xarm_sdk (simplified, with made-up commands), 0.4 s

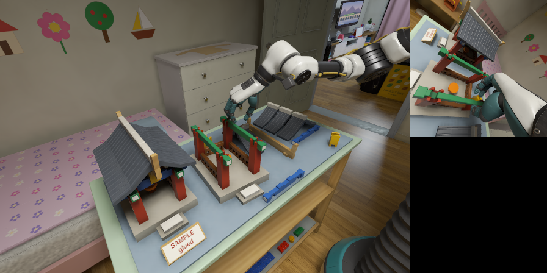R 477 -531 214, -2 -19 -98, 96 -29 4, 26, tips 15 26 124, 24 68 125, 6 68 125, -10 40 66, -21 39 60. Base. Camera 823 -22 545, -32 -77 -55, -90 42 -7
arm.set_servo_cartesian([477.1, -530.9, 214.0, 177.9, 10.9, 72.7])
arm.set_gripper_position(234)
arm.move_thumb(14.8, 26.3, 123.9)
arm.move_index(23.6, 67.5, 125.4)
arm.move_middle(6.2, 68.0, 125.3)
arm.move_ring(-9.6, 40.3, 66.2)
arm.move_little(-21.0, 39.0, 59.6)
base.move(0.0, 0.0, 0.0)

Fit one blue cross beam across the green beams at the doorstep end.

arm.set_servo_cartesian([476.5, -535.7, 212.0, 177.9, 10.6, 72.6])
arm.set_gripper_position(236)
arm.move_thumb(14.9, 26.5, 123.9)
arm.move_index(23.6, 66.8, 125.4)
arm.move_middle(6.1, 68.0, 125.3)
arm.move_ring(-9.6, 40.3, 65.5)
arm.move_little(-21.7, 38.9, 59.3)
base.move(-6.2, 27.2, 0.1)
